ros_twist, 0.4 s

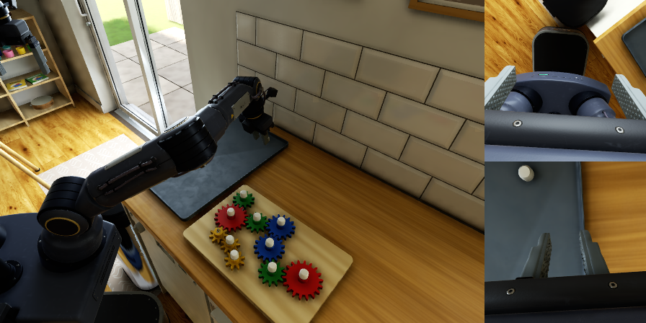R 415 -668 1008, 21 -21 -95, -71 -70 0, 32. L 378 -16 1286, 0 0 -100, 0 -100 0, 110. Base. Camera -381 -611 1627, 74 1 -67, -1 -100 -2

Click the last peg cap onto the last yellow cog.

right_twist: {linear: {x: 0.204, y: -0.055, z: -0.047}, angular: {x: 0.00, y: 0.00, z: 0.00}}
right_gripper: {position: 0.032}
left_twist: {linear: {x: 0.001, y: 0.000, z: 0.000}, angular: {x: 0.00, y: 0.00, z: 0.00}}
left_gripper: {position: 0.110}
cmd_vel: {linear: {x: 0.000, y: 0.000}, angular: {z: 0.000}}
